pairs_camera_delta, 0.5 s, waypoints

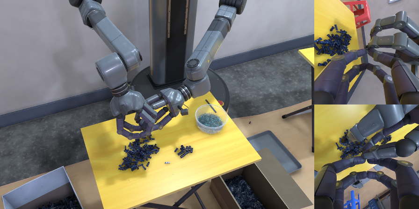R -51 104 1048, 35 81 47, 93 -25 -27, 2, tips 22 -10 157, 22 11 155, -22 8 156, -22 -8 156. L -56 64 1096, -81 55 -19, -32 -69 -65, 3, tips 22 12 176, 22 -11 176, -22 -7 174, -22 7 174. Camera 1441, 0 -70 -71

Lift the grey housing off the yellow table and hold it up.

R: position x=+0 y=+0 z=+0 grip=+8 thumb thumb_x=+0 thumb_y=-5 thumb_z=+0 index index_x=+0 index_y=+5 index_z=+0 middle middle_x=+0 middle_y=+5 middle_z=+1 ring ring_x=+0 ring_y=-5 ring_z=+1 | L: position x=+0 y=+0 z=+0 rotation rx=+0.1 ry=+0.0 rz=+0.0 grip=-3 thumb thumb_x=+0 thumb_y=-13 thumb_z=-6 index index_x=+0 index_y=+18 index_z=-8 middle middle_x=+0 middle_y=+15 middle_z=-7 ring ring_x=+0 ring_y=-15 ring_z=-7
